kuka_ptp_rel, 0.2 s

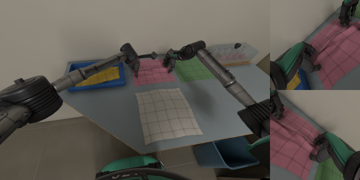R joints 42 43 -29 84 47 -63 14, 613 -298 18, -2 7 -100, 100 9 -1, 44, tips 15 17 124, 21 77 126, 4 76 125, -12 76 121, -28 78 109. L joints 73 4 -78 65 38 -61 56, 607 -102 17, -2 -8 -100, -98 19 0, 46, tips 15 -14 125, 21 -75 125, 4 -75 125, -12 -76 122, -28 -78 109. Torso joints 247. Base. Head -9 46. Camera 131 -12 471, 60 -10 -80, -15 -99 2

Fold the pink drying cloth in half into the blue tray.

R: PTP_REL {A1 -0.04, A2 -0.14, A3 0.23, A4 -0.50, A5 0.30, A6 0.79, A7 -0.45}
R: GRIP(36.2)
R: SET_thumb({thumb_x 0.0, thumb_y 2.4, thumb_z 0.0})
R: SET_index({index_x 0.0, index_y -3.0, index_z 0.0})
R: SET_middle({middle_x 0.0, middle_y -3.3, middle_z 0.0})
R: SET_ring({ring_x 0.0, ring_y -2.9, ring_z 0.0})
R: SET_little({little_x 0.0, little_y -2.9, little_z 0.0})
L: PTP_REL {A1 0.09, A2 -0.38, A3 0.12, A4 -0.91, A5 0.18, A6 0.33, A7 -0.48}
L: GRIP(37.5)
L: SET_thumb({thumb_x 0.0, thumb_y -4.3, thumb_z 0.0})
L: SET_index({index_x -0.2, index_y 3.2, index_z 0.0})
L: SET_middle({middle_x 0.0, middle_y 2.9, middle_z 0.0})
L: SET_ring({ring_x 0.0, ring_y 2.6, ring_z 0.0})
L: SET_little({little_x -0.1, little_y 3.7, little_z -0.1})
